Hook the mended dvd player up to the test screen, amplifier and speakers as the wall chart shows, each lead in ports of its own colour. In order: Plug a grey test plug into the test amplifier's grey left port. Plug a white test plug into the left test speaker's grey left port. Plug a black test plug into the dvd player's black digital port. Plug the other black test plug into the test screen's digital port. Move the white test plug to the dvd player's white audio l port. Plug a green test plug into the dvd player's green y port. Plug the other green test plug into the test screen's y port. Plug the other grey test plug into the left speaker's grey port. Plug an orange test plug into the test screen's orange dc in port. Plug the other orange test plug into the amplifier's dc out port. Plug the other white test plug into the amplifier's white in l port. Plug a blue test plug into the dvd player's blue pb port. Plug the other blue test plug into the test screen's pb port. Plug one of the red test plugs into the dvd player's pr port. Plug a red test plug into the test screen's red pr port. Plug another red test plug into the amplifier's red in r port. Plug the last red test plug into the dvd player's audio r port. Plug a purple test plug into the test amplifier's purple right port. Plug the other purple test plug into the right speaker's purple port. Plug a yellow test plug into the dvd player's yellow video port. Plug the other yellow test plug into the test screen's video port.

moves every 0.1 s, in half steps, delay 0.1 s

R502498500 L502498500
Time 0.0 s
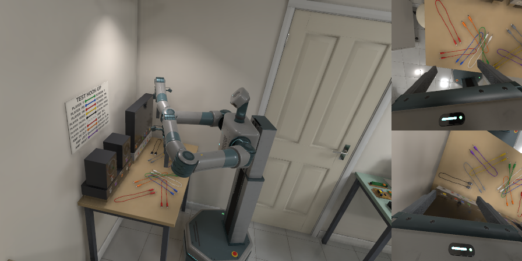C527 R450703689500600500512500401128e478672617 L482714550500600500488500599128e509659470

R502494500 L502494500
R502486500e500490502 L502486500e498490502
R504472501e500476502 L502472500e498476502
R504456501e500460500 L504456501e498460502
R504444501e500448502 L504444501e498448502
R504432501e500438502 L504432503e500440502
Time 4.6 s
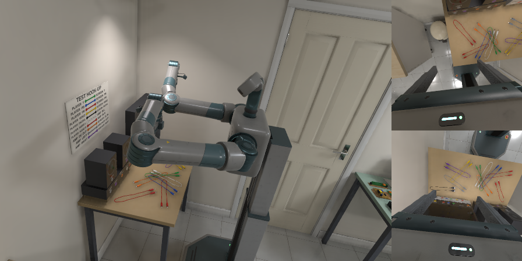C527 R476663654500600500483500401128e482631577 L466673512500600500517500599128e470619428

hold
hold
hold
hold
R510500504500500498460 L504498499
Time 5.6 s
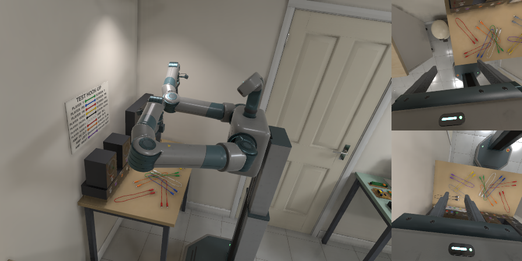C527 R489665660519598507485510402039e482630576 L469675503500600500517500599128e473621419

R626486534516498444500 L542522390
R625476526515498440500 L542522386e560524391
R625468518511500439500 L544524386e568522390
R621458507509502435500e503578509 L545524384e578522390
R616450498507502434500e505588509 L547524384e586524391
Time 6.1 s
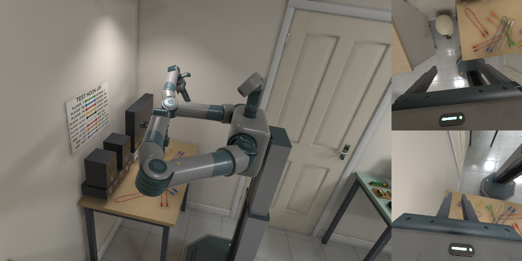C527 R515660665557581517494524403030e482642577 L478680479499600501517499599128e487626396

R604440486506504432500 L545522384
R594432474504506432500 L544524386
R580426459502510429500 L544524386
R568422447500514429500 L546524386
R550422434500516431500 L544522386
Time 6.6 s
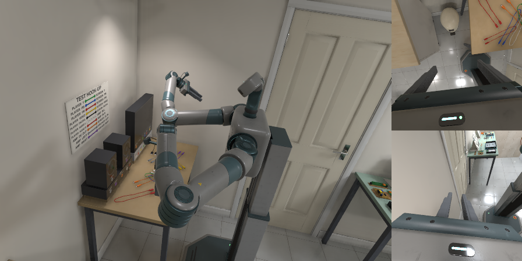C527 R533646659588544515502528404030e484659576 L487686455500600501517499599128e510632374

R536424421500520431500e525594482 L544522386
R520430408500522433500e538620492 L543520394
R506438395500526433500e553644509 L539518405
R492452385501530437500e566654516 L531514426
R477466374500534439500e575650513 L523510447
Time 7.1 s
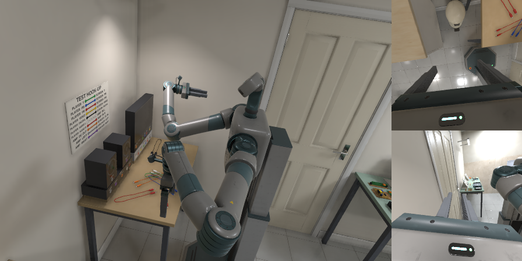C527 R538632639600499501501528404030e492683575 L495690433500600501517499599128e537635361

R467484366504536442500e587646515 L513506470
R458500357507538446500e600644522
R455520350511538451500e607638525
R454536346513538458500e611624526
R456550344520538465500e609608525
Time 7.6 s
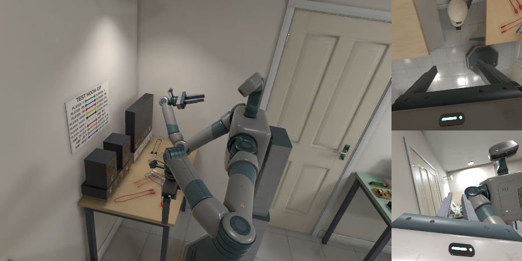C527 R529632609590463476489535407030e512712578 L497692429500600500517500599128e543636359

R460560345525538472500e601590528
R466568348534536480500e587572536
R471570355541532487500e575556556
R473570365547530496500e560536586
R475572378552528503500e545518613
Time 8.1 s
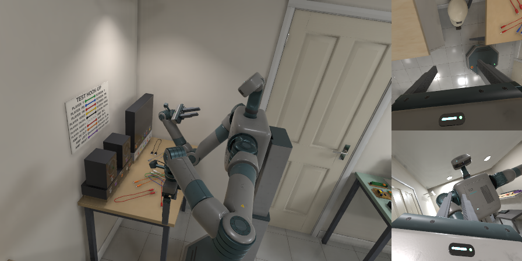C527 R522645578575461447476558422030e530727586 L497691429500600500517500599128e543636359

R476576394557526510500e528498629
R473580408560526515500e513480632
R470586426562526519500e503464635
R468590442561526523500e499452634
R464596461561524525500e499442636
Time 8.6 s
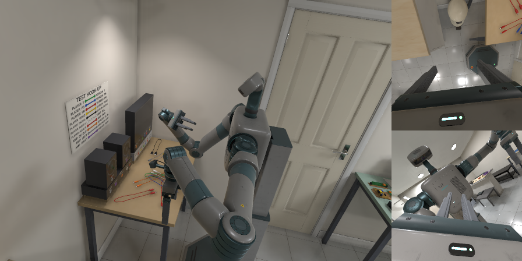C527 R516661558566495425458580457030e533723612 L497691429500600500517500599128e543636359

R461602481560524527500e499434634
R457606501558524528500e503426633
R454606520558524530500e510420630
R453604538556524530500e514414626
R450602554553524532500e521408622
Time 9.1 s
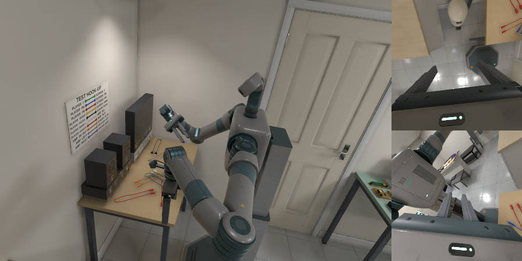C527 R507683557551538423438578498030e533708639 L497691429500600500517500599128e543636359

R449598570551522531500e526400620
R451592585551520531500e530404607
R453584597549518531500e534408595
R455576606547518531500e539418580
R458566612543516530500e541434566
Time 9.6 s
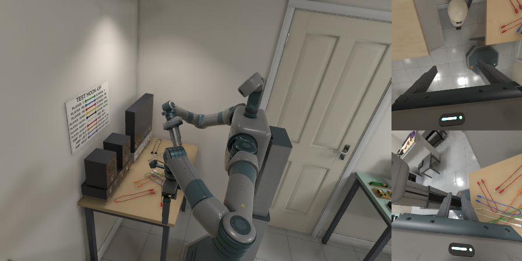C527 R495704576526575439424554535030e539689661 L497691429500600500517500599128e543636359

R461560617542514528500
R464550622542512528500
R468544624540512525500
R474536625538512525500
R480532624537510523500
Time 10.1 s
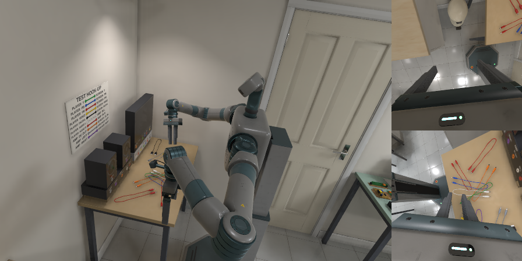C527 R488713599507591460420529552030e549680671 L497691430500600500517500599128e543636359

R485524621535508522500
R489518620533508520500
R492512614531508518500
R496510605528506515500
R499506573520504512500
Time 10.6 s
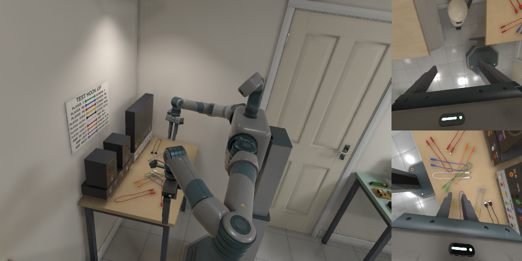C527 R484718623492598481421505561030e560674678 L497691430500600500517500599128e543636359

R501502539
hold
R501498504
hold
hold
hold
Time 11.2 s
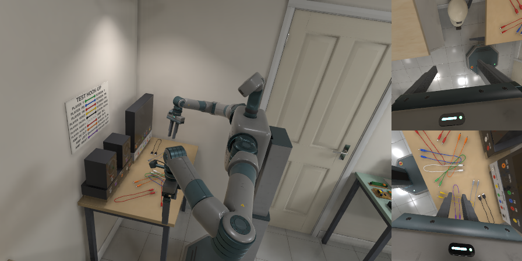C527 R484718628489598486421500562030e563672679 L497691430500600500517500599128e543636359

hold
R504498499 L506496499
hold
hold
R504498501
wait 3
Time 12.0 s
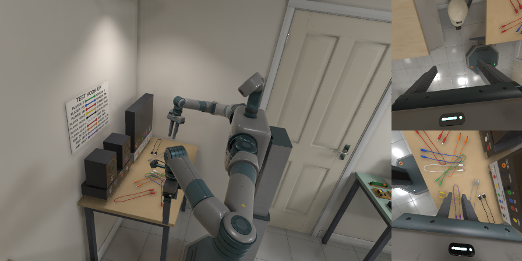C527 R485718628489598486421500562030e563672679 L497691429500600500517500599128e543636359

R495510505498500502494
R488524510495500505500
R476548520488500508500
R465572526486500512500
R453596536481500515500
R444614541478500519500
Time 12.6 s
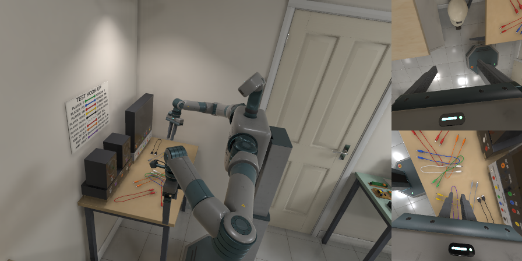C527 R480727631485597480421500562024e567675679 L497691429500600500517500599128e543636359

R439624546476500520500
R437628548476500522500
R439626548476500522500
R444624543478500521500
R455612535483502517500
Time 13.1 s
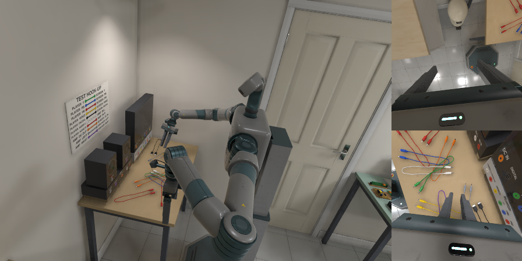C527 R467753640473589463421501561024e569687674 L497691430500600500517500599128e543636359

R469596525490502512500
R483574513494502509500
R493554505
R498532502
hold
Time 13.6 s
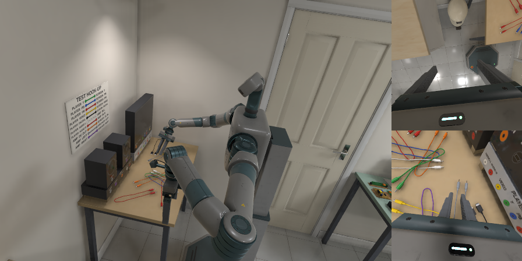C527 R461770644467584456421501561024e567696669 L497691430500600500517500599128e543636359

hold
R502500500
hold
hold
R492500488
R480504476
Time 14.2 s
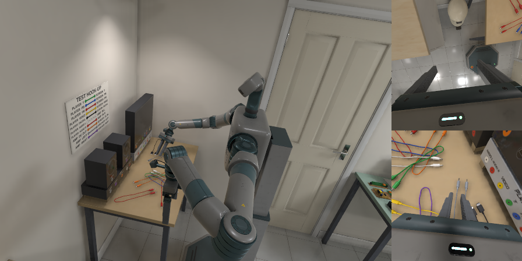C527 R461772644466584457421500561024e567696668 L497691430500600500517500599128e543636359

R468512460
R462518453
R461526455
R468532462
R480534474
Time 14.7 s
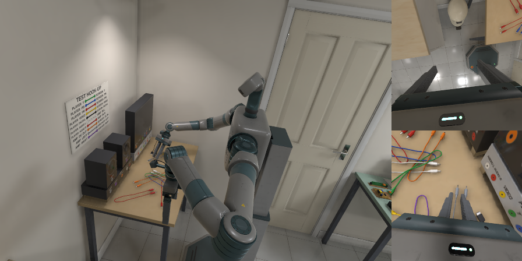C527 R454775636467584457421500561024e559700663 L497691429500600500517500599128e543636359

R489530484
hold
R499510496
R502502500
hold
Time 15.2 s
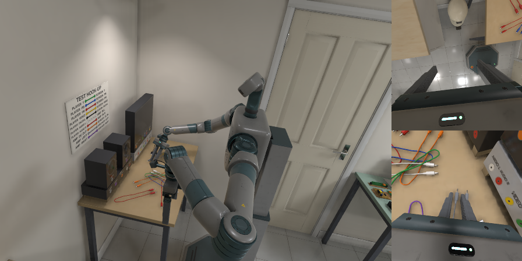C527 R452780633466584457421500561024e557703660 L497691429500600500517500599128e543636359

hold
R502498500500500500476
hold
hold
hold
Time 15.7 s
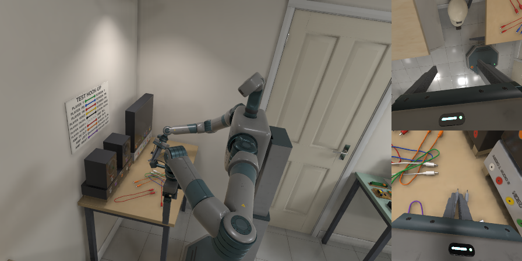C527 R452780633467584457421500561011e557703660 L497691429500600500517500599128e543636359

hold
hold
R502494500
R502480500
R502460500
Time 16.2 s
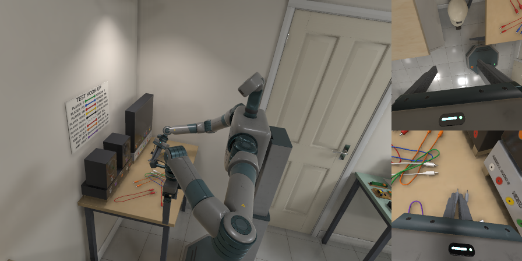C527 R452780633467584457421500561011e557702661 L497691429500600500517500599128e543636359

R503430505500502500500
R505400507500504500500
R509374518498508502500
R515358531496512501500e533444546
R521350544495516503500
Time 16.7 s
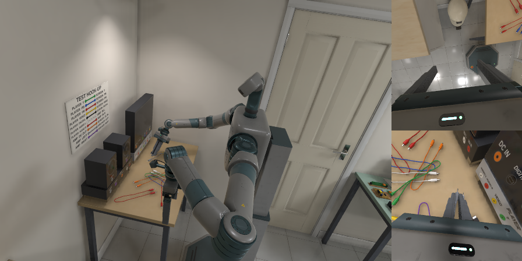C527 R453759636464584458424500565011e562694669 L497691429500600500517500599128e543636359

R524348551495518503500
R525348553495520503500
R523346553495522503500
R522344550495522503500
R520344546495522503500
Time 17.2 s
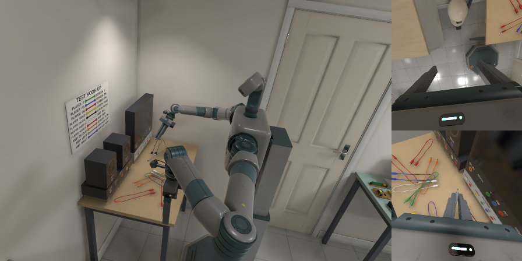C527 R457728647456582462435500576011e571678679 L497691430500600500517500599128e543635359

R519342542495522503500
R520342538497520504500
R516340535497520506500
R515340531497520506500
R514338527497520504500
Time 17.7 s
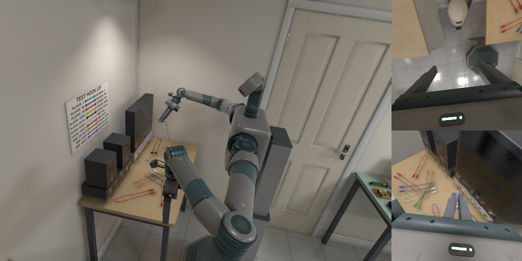C527 R460695655448579468447500585011e577663685 L497691430500600500517500599128e543635359

R512338524497520504500
R513342520497518504500
R511346520497518504500
R511364518499516504500
R510384514499514504500
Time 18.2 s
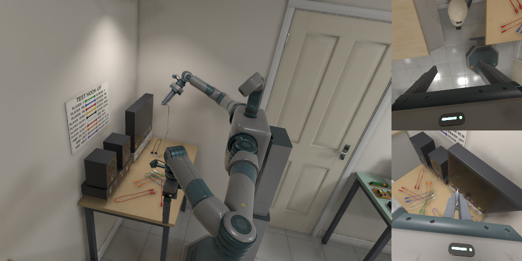C527 R462663660442577474459500591011e574653686 L497691430500600500517500599128e543635359

R507412509500510502500
R505436507500506502500
R504462503
hold
hold
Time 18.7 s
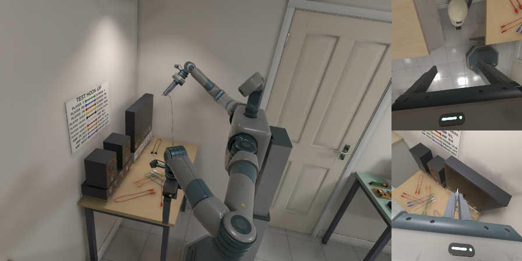C527 R463650662440577476463500593011e570650686 L497691430500600500517500599128e543635359

hold
hold
hold
hold
hold
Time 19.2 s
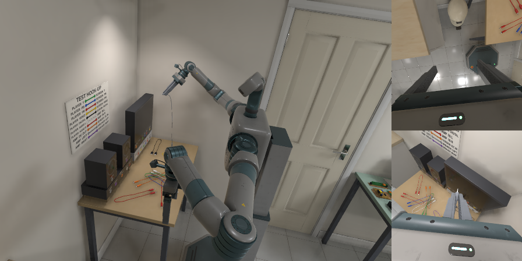C527 R463650662440577476463500593011e570650686 L497691430500600500517500599128e543635359

hold
hold
hold
hold
hold
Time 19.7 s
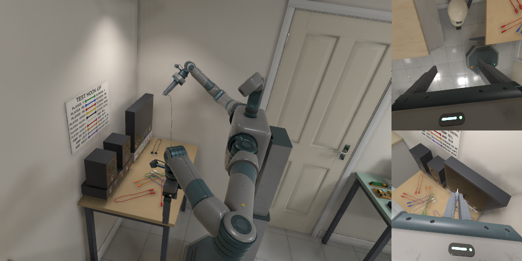C527 R463650662440577476463500593011e570650686 L497691430500600500517500599128e543635359

hold
hold
hold
hold
hold
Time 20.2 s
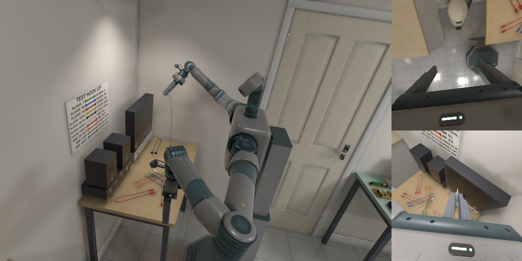C527 R463650662440577476463500593011e570650686 L497691430500600500517500599128e543635359

hold
hold
hold
hold
hold
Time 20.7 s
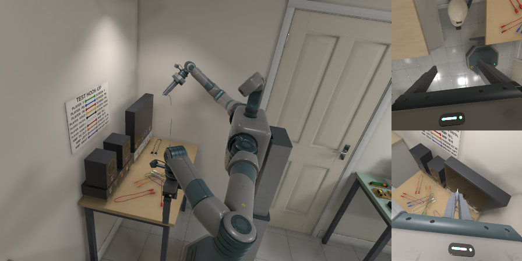C527 R463650662440577476463500593011e570650686 L497691430500600500517500599128e543635359

hold
hold
hold
hold
hold
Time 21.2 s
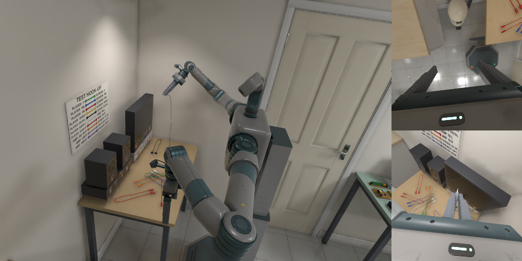C527 R463650662440577476463500593011e570650686 L497691430500600500517500599128e543635359

hold
hold
hold
hold
hold
